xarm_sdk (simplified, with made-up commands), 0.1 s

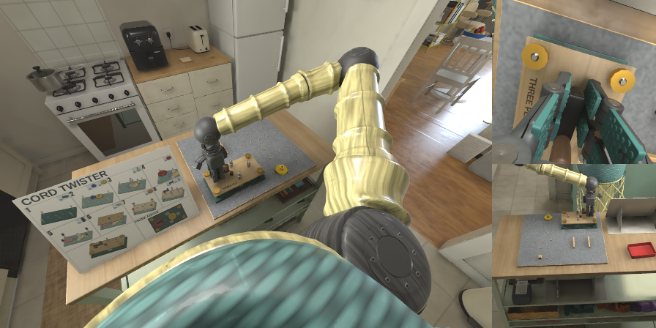R 540 -211 1001, 0 -1 -100, 99 -11 0, 17. Base. Head -36 50. Camera 114 -47 1594, 52 -38 -76, -59 -81 0
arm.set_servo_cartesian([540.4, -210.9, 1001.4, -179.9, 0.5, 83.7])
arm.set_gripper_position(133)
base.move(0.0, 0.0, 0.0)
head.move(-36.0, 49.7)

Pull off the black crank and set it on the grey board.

arm.set_servo_cartesian([544.8, -215.9, 1031.0, -180.0, 0.6, 83.7])
arm.set_gripper_position(0)
base.move(-0.1, 0.0, 0.0)
